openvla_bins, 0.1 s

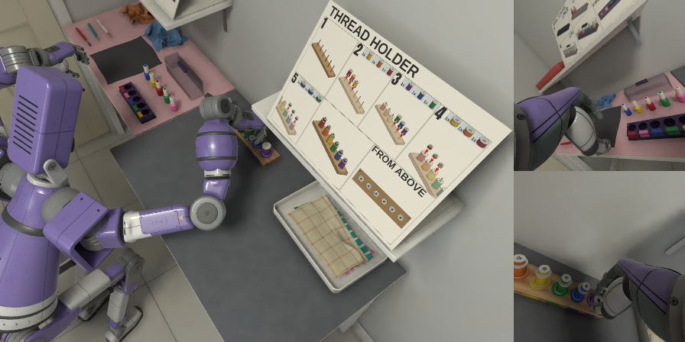R -18 -114 1258, 3 55 83, 93 -33 18, 12, tips 15 33 125, 21 60 125, 4 61 126, -13 53 122. L -598 -351 1302, 16 28 95, -44 88 -18, 40, tips 15 -19 124, 21 -74 126, 4 -74 125, -13 -74 122. Base. Camera 1081, 0 -56 -83

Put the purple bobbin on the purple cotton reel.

135 128 128 128 129 130 0 128 128 128 128 128 128 128 128 128 128 128 128 128 128 128 128 128 128 106 128 128 128 128 128 128 128 128 128 128 128 128 128 128 128
